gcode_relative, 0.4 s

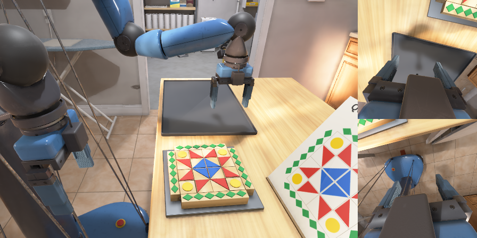R 171 -228 108, 10 0 -99, 0 -100 0, 94. L 522 111 94, 0 0 -100, -100 -7 0, 94. Base. Camera 348 -501 406, 2 85 -52, 100 -2 1

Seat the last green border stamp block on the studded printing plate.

M2
